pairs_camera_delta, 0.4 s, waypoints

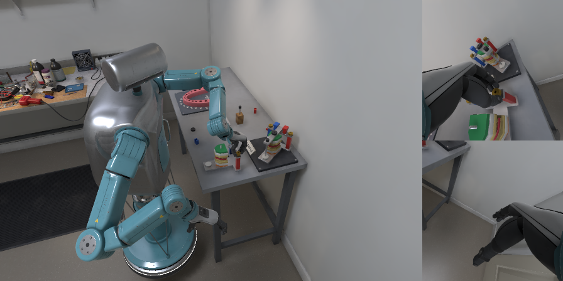R -18 317 944, -5 76 65, 100 1 7, 96, tips 15 -12 123, 21 106 124, 4 106 125. L 125 55 1232, 4 76 65, -78 42 -45, 18, tips 15 -30 125, 24 -63 126, 7 -64 126. Base. Camera 963, -4 -76 -65

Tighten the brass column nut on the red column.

R: position x=+0 y=+0 z=+0 | L: position x=+1 y=-1 z=+1 rotation rx=+1.0 ry=+20.0 rz=+17.0 grip=-18 thumb thumb_x=+3 thumb_y=-24 thumb_z=-9 index index_x=-2 index_y=+12 index_z=-5 middle middle_x=-1 middle_y=+10 middle_z=-5 | base forward=+0 left=+0 turn_left=+0.0
